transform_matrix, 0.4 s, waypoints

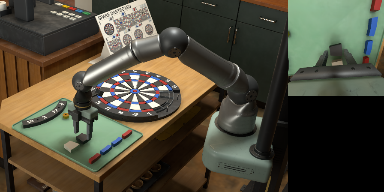R 598 212 40, 0 0 -100, -94 33 0, 52. Base. Camera 75 1518 1029, 19 -84 -50, -96 -26 7
matrix: -0.333 -0.943 -0.001 0.598 -0.943 0.333 -0.001 0.212 0.001 0.001 -1.000 0.040; gripper: 0.052
base: 0.000 0.000 0.000

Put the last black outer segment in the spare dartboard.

matrix: -0.332 -0.943 -0.001 0.597 -0.943 0.332 -0.001 0.212 0.002 0.001 -1.000 0.029
